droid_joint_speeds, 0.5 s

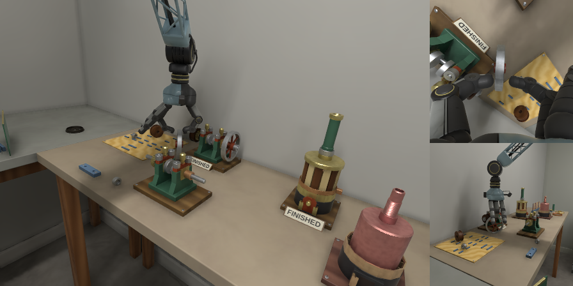R joints 19 46 24 92 -25 47 -107, 788 -31 960, 0 -1 -100, -54 84 -1, 27, tips 0 -26 158, 30 125 157, 0 24 160, -30 123 158. Torso joints 566. Base. Camera 68 -464 1253, 87 35 -36, 40 -91 9

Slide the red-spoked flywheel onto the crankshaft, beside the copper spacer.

[0.00, -0.02, 0.01, 0.00, 0.01, 0.01, 0.00, 0.81, 0.000, -0.002, -0.001, 0.000, 0.001, -0.002, 0.000, 0.002, 0.000, 0.000, 0.000, 0.000, 0.000, 0.000, 0.000, 0.000]
